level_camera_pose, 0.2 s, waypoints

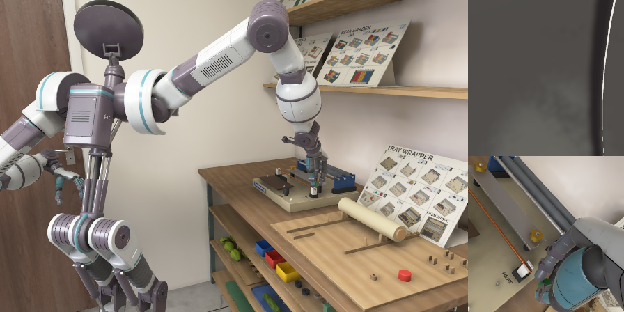R 331 442 1330, 0 100 0, 69 0 72, 6, tips 22 44 153, 34 69 155, 9 73 155. L -773 553 1471, 17 89 -43, -98 19 2, 93, tips 21 -1 153, 30 -115 154, 6 -115 154. Base. Camera 1397, -1 24 97, 100 2 0
R583611583500600500569500572006t500500500i500500500m500500500 L307638618517589457402519502093t500500500i500500500m500500500 B500500500

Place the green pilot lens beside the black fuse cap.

R569613586499600500569501572000t501514496i498493497m500493497
